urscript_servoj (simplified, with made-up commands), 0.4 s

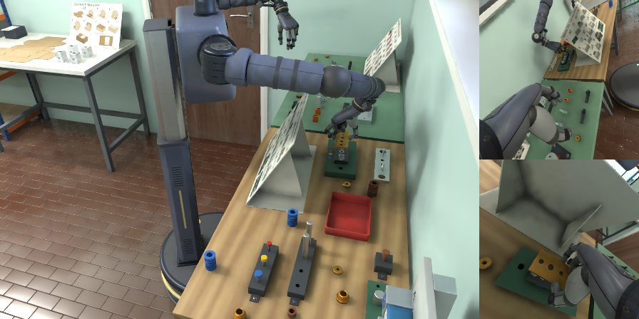R joints 85 24 -111 68 122 -82 -117, 511 -147 899, 7 -10 -99, -90 42 -11, 28, tips 17 18 108, 17 77 108, 7 45 63, -11 43 56, -22 42 51. L joints 103 90 -98 103 123 -75 -60, 418 400 1093, 0 0 -100, -33 94 0, 57, tips 15 -11 124, 24 -82 125, 6 -83 126, -10 -40 66, -21 -40 59. Torso joints 759. Base. Camera -6 -1329 1672, 9 82 -56, 99 -13 -4
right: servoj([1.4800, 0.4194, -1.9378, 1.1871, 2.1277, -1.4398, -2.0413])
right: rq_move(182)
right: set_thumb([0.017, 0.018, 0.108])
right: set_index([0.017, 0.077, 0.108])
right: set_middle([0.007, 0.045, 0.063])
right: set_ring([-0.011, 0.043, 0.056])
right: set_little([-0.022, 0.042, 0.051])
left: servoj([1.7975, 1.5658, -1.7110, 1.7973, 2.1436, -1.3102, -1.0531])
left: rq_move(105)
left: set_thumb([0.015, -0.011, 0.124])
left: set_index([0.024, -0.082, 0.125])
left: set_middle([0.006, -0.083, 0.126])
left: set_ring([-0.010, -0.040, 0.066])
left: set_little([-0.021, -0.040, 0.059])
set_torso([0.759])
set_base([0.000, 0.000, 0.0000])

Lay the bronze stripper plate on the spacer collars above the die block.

right: servoj([1.4130, 0.3480, -1.9349, 1.0771, 2.0828, -1.4457, -2.1326])
right: rq_move(221)
right: set_thumb([0.017, 0.035, 0.101])
right: set_index([0.019, 0.060, 0.102])
left: servoj([1.7975, 1.5678, -1.7112, 1.7982, 2.1446, -1.3102, -1.0544])
left: set_ring([-0.010, -0.040, 0.065])
set_base([0.000, 0.000, 0.0004])
